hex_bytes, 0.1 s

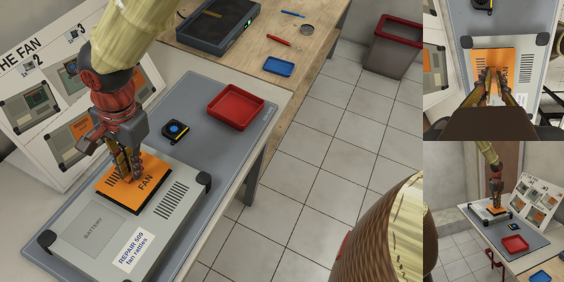R -149 616 418, -1 100 0, 88 1 -48, 12. Camera 707, 2 78 63, 100 -3 0

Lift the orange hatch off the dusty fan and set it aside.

7B7810806800800800FF8
